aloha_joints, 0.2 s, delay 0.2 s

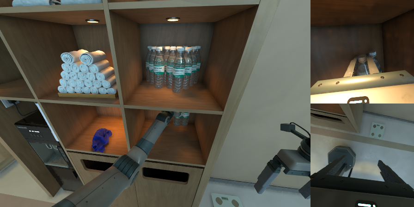R joints -21 114 20 138 -77 72 -125, 384 -385 1073, 0 0 -100, 0 -100 0, 128. L joints 51 -8 -26 54 18 -12 -3, 955 -98 1082, 89 -45 2, -45 -89 -1, 32. Torso joints 756. Base. Head 6 29. Camera 148 6 1507, 87 9 -48, 10 -99 0
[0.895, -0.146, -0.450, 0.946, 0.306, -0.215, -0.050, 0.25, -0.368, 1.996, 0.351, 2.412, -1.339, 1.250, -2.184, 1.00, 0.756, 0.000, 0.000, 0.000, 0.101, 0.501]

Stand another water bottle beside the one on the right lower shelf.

[0.961, -0.145, -0.497, 0.813, 0.361, -0.133, -0.043, 0.20, -0.368, 1.995, 0.350, 2.411, -1.339, 1.251, -2.185, 1.00, 0.756, 0.000, 0.000, 0.000, 0.100, 0.500]
